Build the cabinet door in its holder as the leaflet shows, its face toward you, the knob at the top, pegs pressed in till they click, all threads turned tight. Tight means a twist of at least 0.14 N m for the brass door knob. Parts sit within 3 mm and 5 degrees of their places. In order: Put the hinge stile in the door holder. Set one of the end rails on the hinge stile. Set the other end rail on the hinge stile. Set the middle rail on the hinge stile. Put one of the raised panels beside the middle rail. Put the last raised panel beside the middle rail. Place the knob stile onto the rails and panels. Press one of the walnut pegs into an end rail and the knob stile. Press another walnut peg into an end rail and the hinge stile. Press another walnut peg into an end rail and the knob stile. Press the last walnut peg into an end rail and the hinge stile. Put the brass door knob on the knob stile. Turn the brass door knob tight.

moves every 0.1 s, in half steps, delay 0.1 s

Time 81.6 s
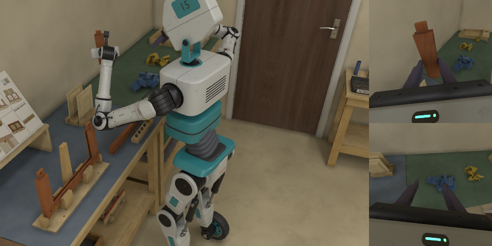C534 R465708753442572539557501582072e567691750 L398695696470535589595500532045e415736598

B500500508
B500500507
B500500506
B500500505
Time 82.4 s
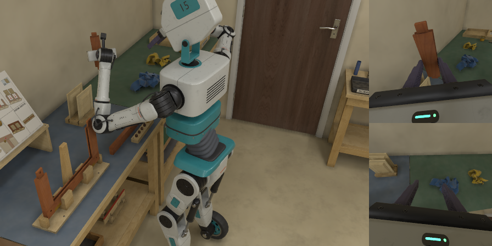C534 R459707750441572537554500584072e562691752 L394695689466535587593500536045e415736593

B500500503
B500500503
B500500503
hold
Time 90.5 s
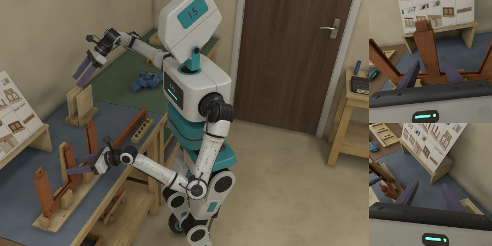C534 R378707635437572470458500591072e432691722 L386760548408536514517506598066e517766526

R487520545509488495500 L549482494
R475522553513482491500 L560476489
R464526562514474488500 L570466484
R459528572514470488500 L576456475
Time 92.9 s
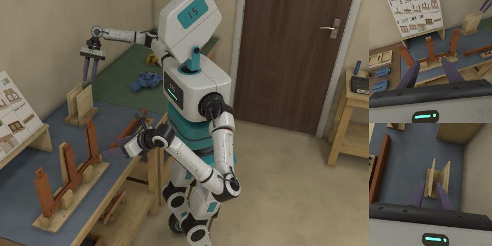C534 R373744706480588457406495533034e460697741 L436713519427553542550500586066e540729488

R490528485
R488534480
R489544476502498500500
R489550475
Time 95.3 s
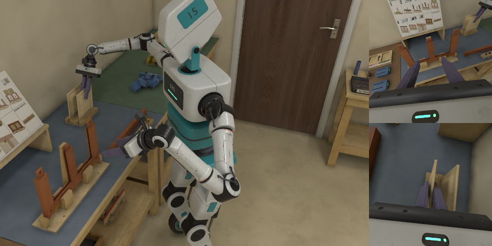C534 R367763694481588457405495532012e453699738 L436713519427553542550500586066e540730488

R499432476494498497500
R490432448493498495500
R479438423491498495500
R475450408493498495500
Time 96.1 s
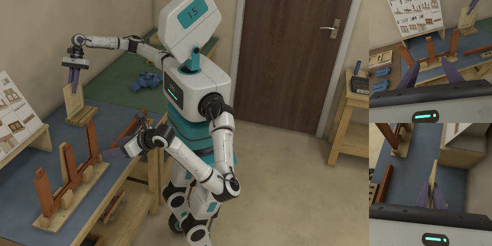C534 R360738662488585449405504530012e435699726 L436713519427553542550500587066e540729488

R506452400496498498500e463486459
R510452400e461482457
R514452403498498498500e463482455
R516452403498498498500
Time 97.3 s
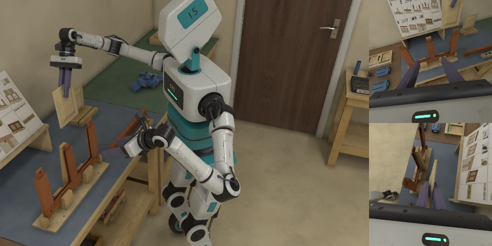C534 R373708600493585448404508527012e415687693 L436713519427553542550500587066e540730488

R541456410502500502500e494458431
R543456410502502502500
R547458413504502502500
R557464424504502502500
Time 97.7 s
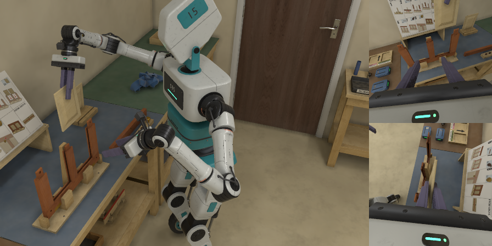C534 R384697578491587451404506528012e414675672 L436713519427553542550500587066e540729488

R566470435503502504500
R559482447503504506500
R541496457505504507500
R513510475505504505500
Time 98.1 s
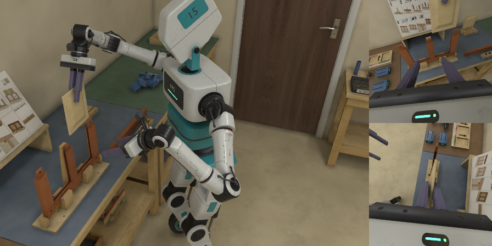C534 R395693566487588454405502531012e415670663 L436713519427553542550500586066e540729488

R489516495
R486512502500500502500
hold
hold
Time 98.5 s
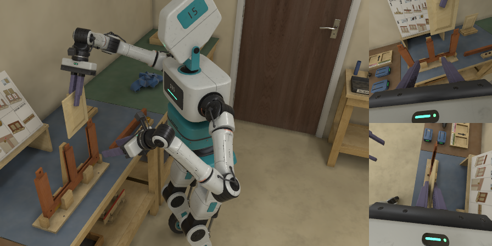C534 R394696564484588456405499532012e416670660 L436713520427553542550500586066e540729488

hold
R500500502
R496502502500502498500
R494504499
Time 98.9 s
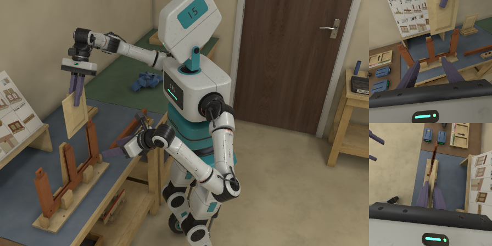C534 R394696565484588456405499532012e416670661 L436713519427553542550500586066e540730488

R492506499
R492506499
R496506502
R500508502
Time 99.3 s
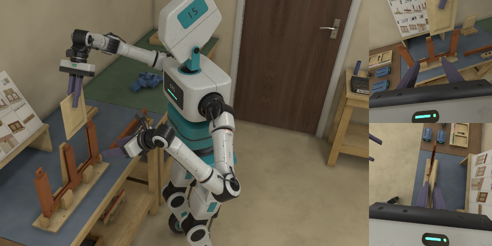C534 R393697564485589456406500533012e416671660 L436713519427553542550500586066e540730488

R500508502
R502508502
R503504504
R503502506
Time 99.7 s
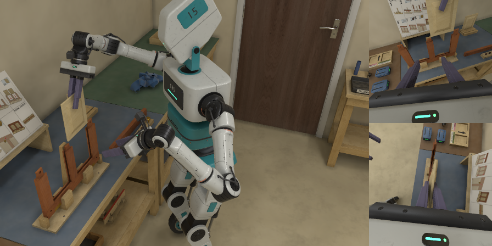C534 R393699565485588456406500533012e415672662 L436713519427553542550500586066e540730488

R501506506
R500510502
R500510500
R500508500
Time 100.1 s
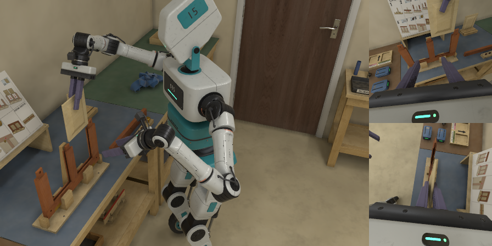C534 R393701566485588456406500533012e415673663 L436713519427553542550500586066e540730488

R500508500502500500500
R500510498
R500510498
R500510498
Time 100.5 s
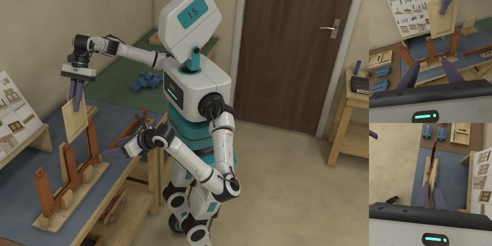C534 R393703565485589457406500533012e414673662 L436713519427553542550500586066e540730488

R500510500
R500510500
R500510500
R500510500
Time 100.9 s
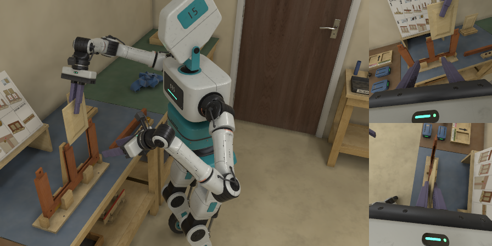C534 R393706565485589457406500533012e414675663 L436713519427553542550500586066e540729488

R500510500
R500508500
R500504500
hold
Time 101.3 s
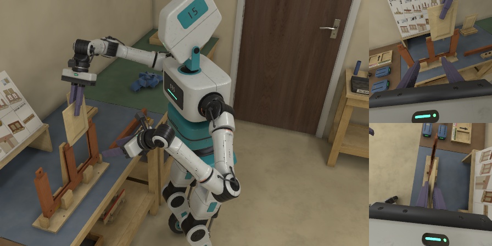C534 R393708565485589457406500533012e414676663 L436713519427553542550500586066e540730488

hold
R500506502498500500500
R500514502
R500522500
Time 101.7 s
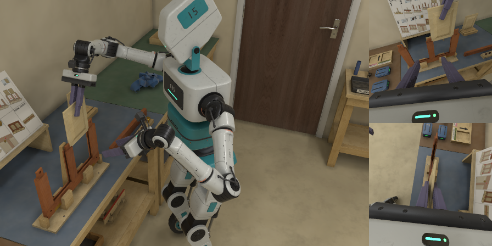C534 R393709565485588456406500533012e413676664 L436713519427553542550500586066e540729488

R500528500500498500500
R500536500
R502540500
R502544500
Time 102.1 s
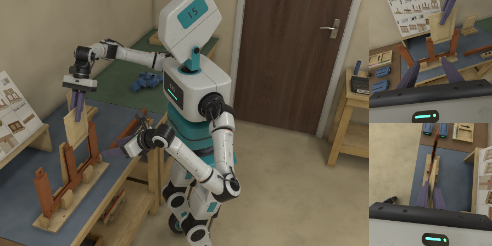C534 R393716565485588456405500532012e412680665 L436713519427553542550500586066e540730488

R500544502
R500544500
R500544500
R500546500
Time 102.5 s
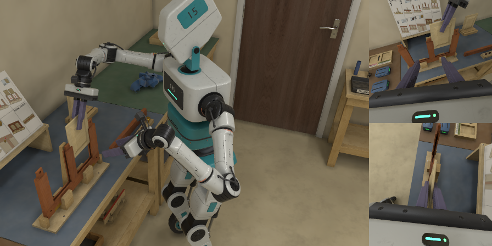C534 R393726565485588456405500532012e411685667 L436713519427553542550500586066e540730488

R500546502e497516506
R500544500e499512510
R500542500e498518504
R502540500e498520504
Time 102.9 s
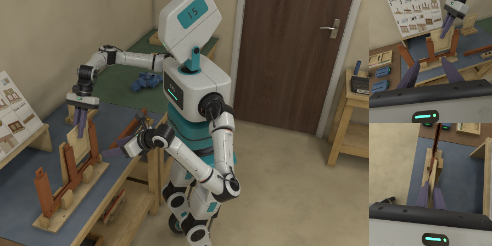C534 R393736565485588456405500532012e411689669 L436713519427553542550500586066e539730488

R502534500
R500528502
R500522500
R500516500
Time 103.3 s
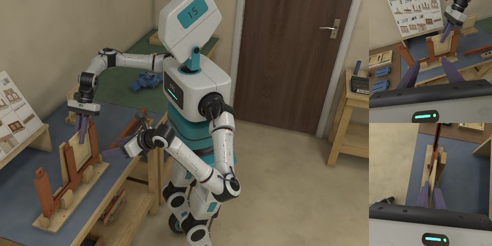C534 R393744565485588456405500532012e410693670 L436713519427553542550500586066e540729488

R502512500
R500510500500502500500
R500510500
R500510500
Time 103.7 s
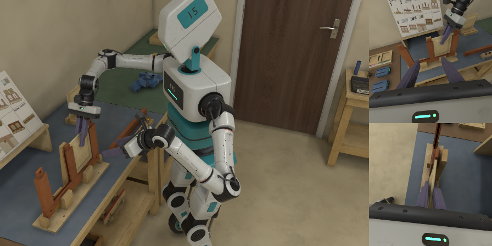C534 R393746565485588456406500533012e410694670 L436713519427553542550500586066e540729488

R500508500
R500504500
hold
hold
R500500500500500500522
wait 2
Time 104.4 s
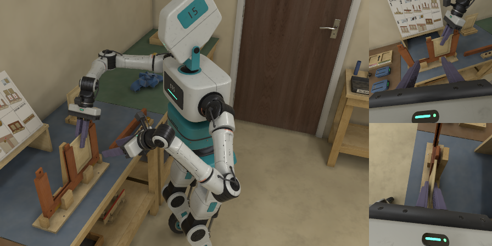C534 R393748565485588456406500533012e410695669 L436713519427553542550500586066e540729488

hold
hold
hold
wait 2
R503486508
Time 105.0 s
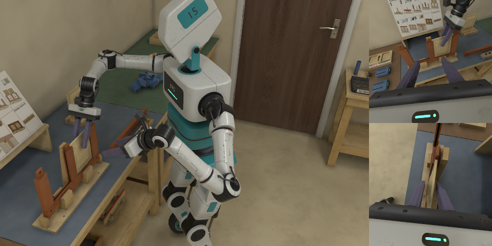C534 R393748565485588456406500533034e410695670 L436713519427553542550500586066e540729488

R506470517
R507452525
R510438531
R514424538
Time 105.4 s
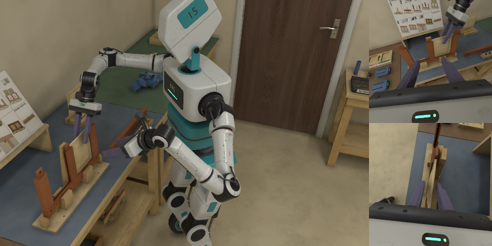C534 R394742569485588456406500533034e410692673 L436713519427553542550500586066e540729488

R512420548502500496500
R496440570507500491500
R475468588510498487500
R459496592508498487500
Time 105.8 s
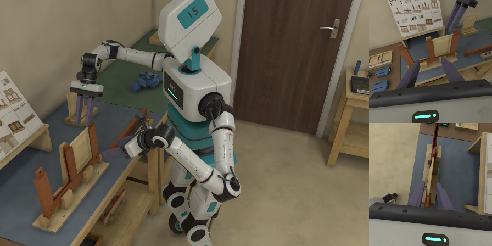C534 R395726580487590458406502533034e412686681 L437713519427553543550500586066e540729488

R453516591505500489500
R461522594501498490500e518516567
R470520599499498492500
R476518604499498492500
